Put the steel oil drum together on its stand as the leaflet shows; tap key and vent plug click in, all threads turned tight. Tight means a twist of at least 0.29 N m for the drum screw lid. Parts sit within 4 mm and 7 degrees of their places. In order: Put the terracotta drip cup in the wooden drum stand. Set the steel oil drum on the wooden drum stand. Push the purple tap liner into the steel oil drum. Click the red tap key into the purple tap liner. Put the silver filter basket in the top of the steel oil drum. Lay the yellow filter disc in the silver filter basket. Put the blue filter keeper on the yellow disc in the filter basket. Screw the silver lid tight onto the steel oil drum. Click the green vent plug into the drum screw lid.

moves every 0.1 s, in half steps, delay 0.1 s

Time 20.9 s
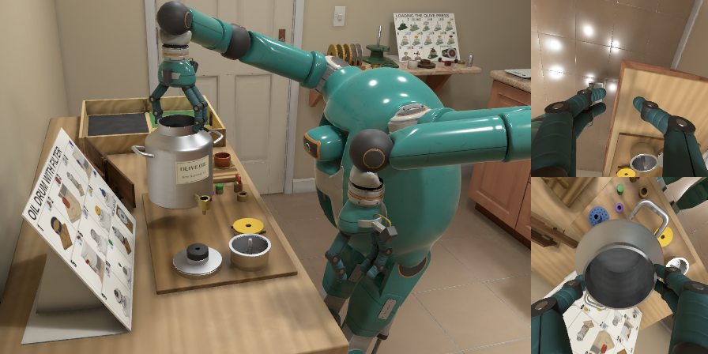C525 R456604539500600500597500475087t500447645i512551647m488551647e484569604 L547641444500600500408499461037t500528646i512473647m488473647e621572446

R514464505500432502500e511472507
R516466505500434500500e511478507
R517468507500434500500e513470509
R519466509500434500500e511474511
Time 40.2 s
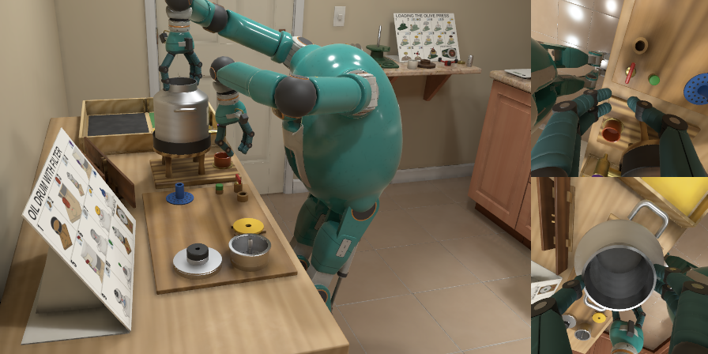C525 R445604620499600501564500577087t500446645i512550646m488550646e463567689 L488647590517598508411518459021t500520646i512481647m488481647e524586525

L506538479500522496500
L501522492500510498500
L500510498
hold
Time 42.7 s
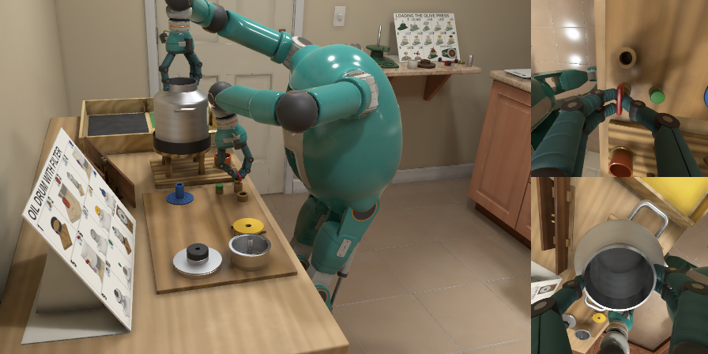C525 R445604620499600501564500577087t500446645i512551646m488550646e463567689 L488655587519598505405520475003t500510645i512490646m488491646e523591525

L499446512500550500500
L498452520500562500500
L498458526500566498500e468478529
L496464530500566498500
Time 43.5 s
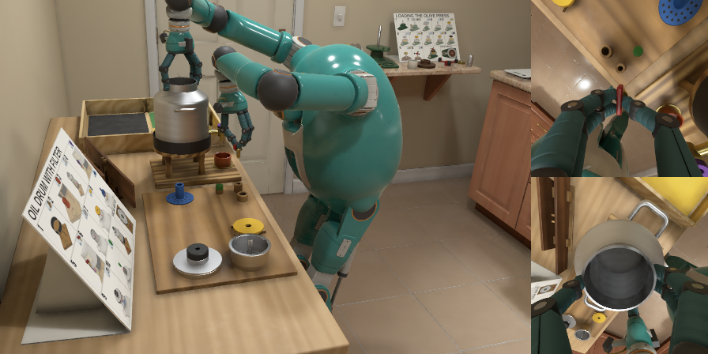C525 R445604620499600501564500577087t500446645i512550646m488550646e463567689 L488638597516598488420520556003t500510645i512490646m488491646e512584536

L497476536502566500500e479466536
L499478536500566500500e481466536
L499478536500564500500e485464535
L497480536500564500500e485474533
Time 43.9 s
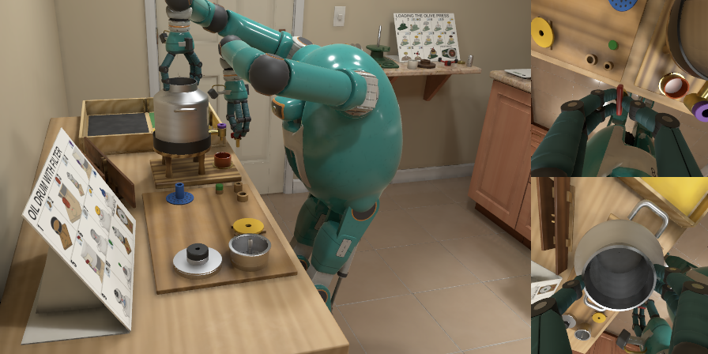C525 R445604620499600501564500577087t500446645i512551646m488550646e463567689 L487633605509598482456520588003t500510645i512490646m488491646e507577544

L497480536502566498500e482488532
L495478537502566498500e488478531
L495478535500564500500e494468529
L493478535500564500500e492478527
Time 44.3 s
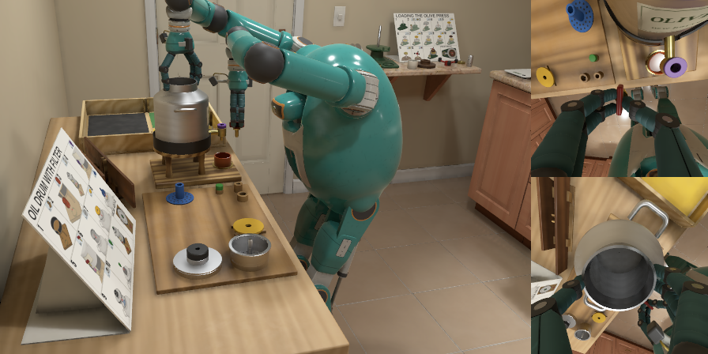C525 R445604620499600501564500577087t500446645i512551646m488550646e463567689 L486628613500598480503520598003t500510645i512490646m488491646e504572551

L491480535500564500500e490492523
L487478533500566500500
R502518500 L483476534500566500500
L478480532502564498500
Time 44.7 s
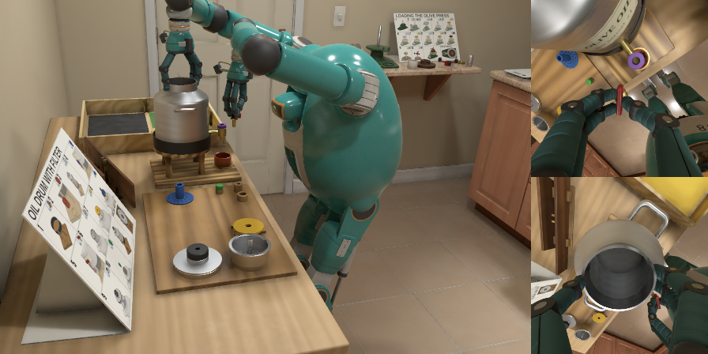C525 R445604620499600501564500577087t500446645i512550646m488550646e463567689 L483623622489598483555520581003t500510645i512490646m488491646e501568558

L472480526502564498500
L464484523500566500500
L462492521500564500500
L469510517500556500500
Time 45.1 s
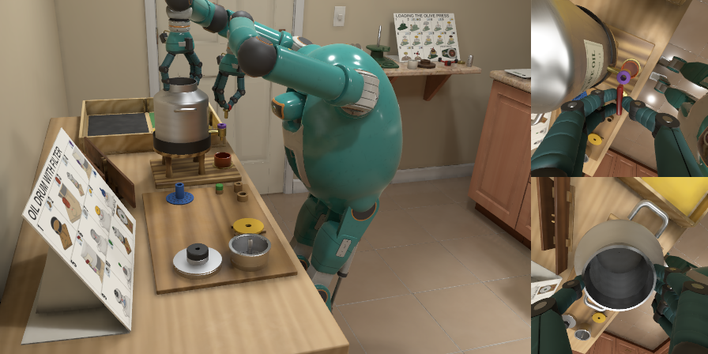C525 R445604620499600501564500577087t500446645i512550646m488550646e463567689 L477619627483598490584520551003t500510645i512490646m488491646e500570559

L481524510500546500500
L490520505500526500500
L498508500
hold
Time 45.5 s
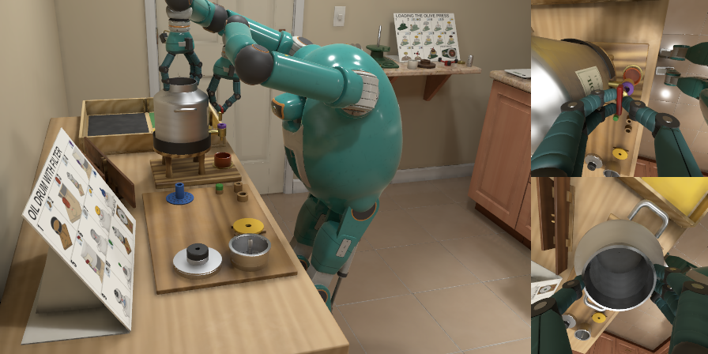C525 R445604620499600501564500577087t500446645i512550646m488550646e463567689 L473623629481598494594519527003t500510645i512490646m488491646e498575559

hold
hold
L500504500
L502508500500502500500
L504510500500504500500
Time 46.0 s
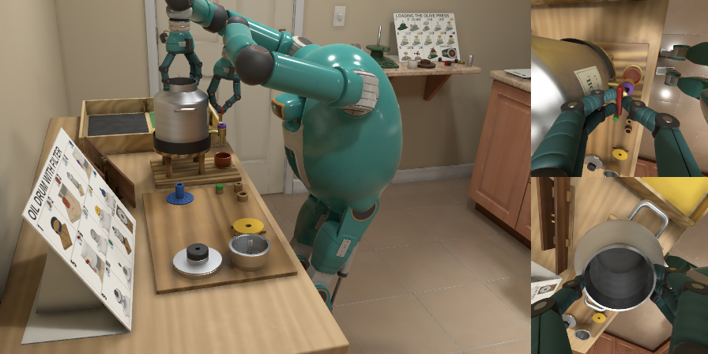C525 R445604620499600501564500577087t500446645i512550646m488550646e463567689 L474623629481598495594520527003t500510645i512490646m488491646e498575559

L506510500500504500500e502498496
L504510500
L502510498
L500510500
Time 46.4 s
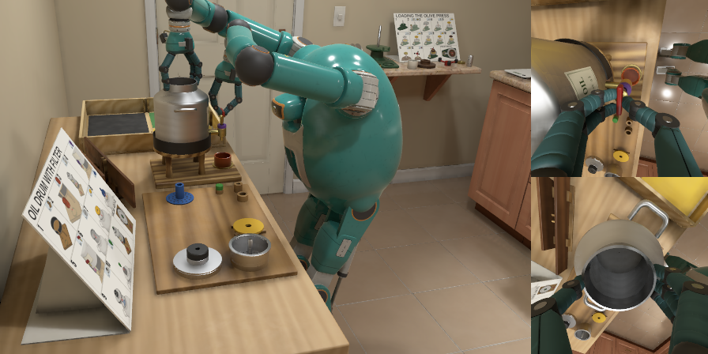C525 R445604620499600501564500577087t500446645i512550646m488550646e463567689 L475626628481598495595520525003t500510645i512490646m488491646e498576558

L500510500
L500512500
L498512498
L498512498
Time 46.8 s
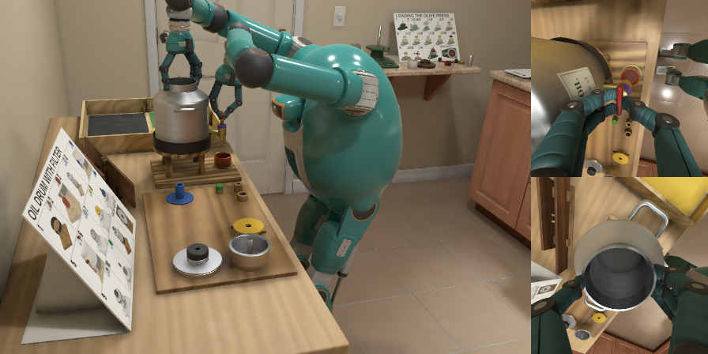C525 R445604620499600501564500577087t500446645i512550646m488550646e463567689 L475628628481598495595520525003t500510645i512490646m488491646e498577558

L498512498
L498514500
R502518500 L498514500
L500514500
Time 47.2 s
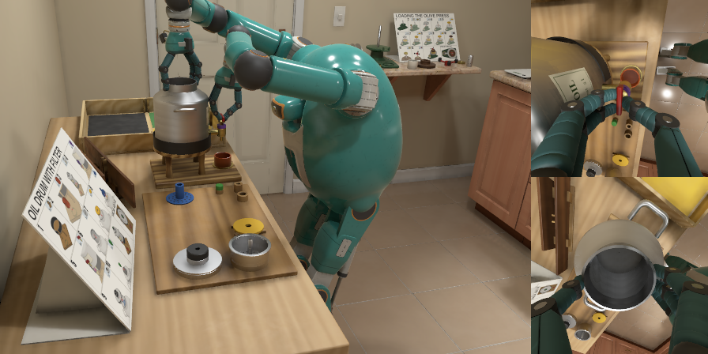C525 R445604620499600501564500577087t500446645i512550646m488550646e463567689 L474630628481598495595520525003t500510645i512490646m488491646e498578558

L500498500
hold
hold
hold
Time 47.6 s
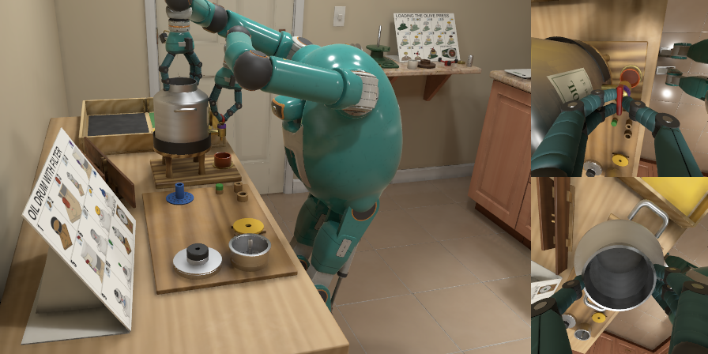C525 R445604620499600501563500577087t500446645i512550646m488550646e463567689 L475630629481598495595519525003t500510645i512490646m488491646e497578558

hold
hold
L498500498t500476487i500519491m500519491
L498504498t500464475i500529483m500529483
